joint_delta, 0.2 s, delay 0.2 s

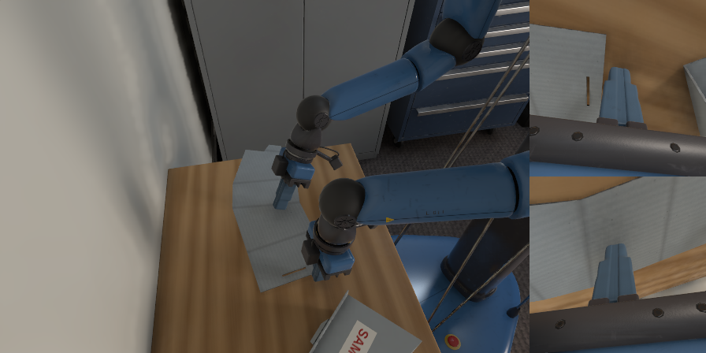R joints 5 -5 87 15 -55 -1, 500 -207 37, 47 17 -87, 11 96 24, 0. L joints -30 19 61 -2 -73 21, 507 -18 31, 12 -2 -99, 16 99 0, 0. Torso joints 832. Base. Camera 691 238 673, -23 -63 -74, -91 42 -8

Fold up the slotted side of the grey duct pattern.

R503507473506517489500 L504561385515500494501 B500500500
